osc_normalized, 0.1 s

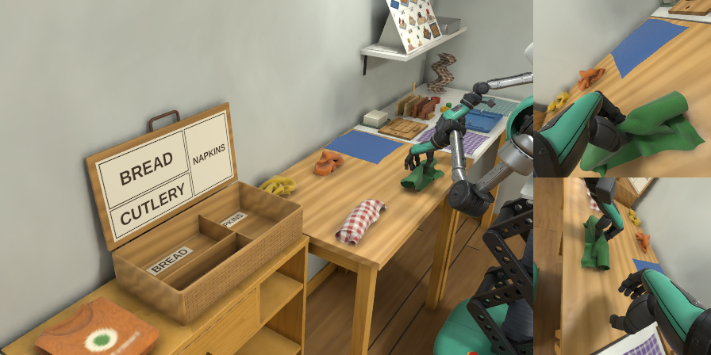R 419 -281 901, 1 1 -100, 63 78 2, 45, tips 15 16 124, 21 77 125, 4 77 125, -13 77 122, -28 79 109. L 450 -50 846, 2 0 -100, -100 0 -2, 7, tips 15 -26 125, 21 -48 125, 3 -47 125, -13 -49 122, -28 -77 109. Base. Camera -127 1665 1712, 53 -71 -46, -80 -60 0

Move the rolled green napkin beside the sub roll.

[0.000, 0.000, 0.000, 0.000, 0.000, 0.000, 0.04, 0.000, 0.000, 0.000, 0.000, 0.000, 0.000, 0.000, 0.000, 0.000, 0.000, 0.000, 0.000, 0.000, 0.000, 0.000, 0.000, 0.000, 0.000, 0.000, 0.000, 0.000, 1.00, 0.000, 0.000, 0.000, 0.000, 0.000, 0.000, 0.000, 0.000, 0.000, 0.000, 0.000, 0.000, 0.000, 0.000, 0.000, 0.000, 0.000, 0.000]
